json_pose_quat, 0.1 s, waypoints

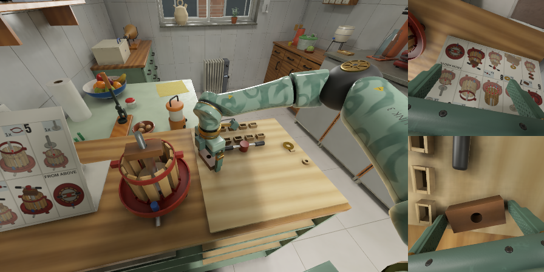R 496 -130 886, 0 0 -100, -96 -28 0, 103. L 382 356 1142, 17 0 -99, 0 100 0, 110. Base. Head -16 43. Camera 170 -22 1319, 70 -20 -69, -27 -96 0
{"right": {"position": [0.496, -0.130, 0.886], "rotation": [0.001, 0.801, -0.598, -0.001], "gripper": 0.103}, "left": {"position": [0.382, 0.356, 1.142], "rotation": [0.086, 0.000, 0.996, 0.001], "gripper": 0.110}, "base": [0.000, 0.000, 0.000], "head": [-0.271, 0.755]}

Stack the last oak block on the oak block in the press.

{"right": {"position": [0.497, -0.131, 0.887], "gripper": 0.046}, "left": {"rotation": [0.080, 0.000, 0.997, -0.001]}, "head": [-0.267, 0.756]}
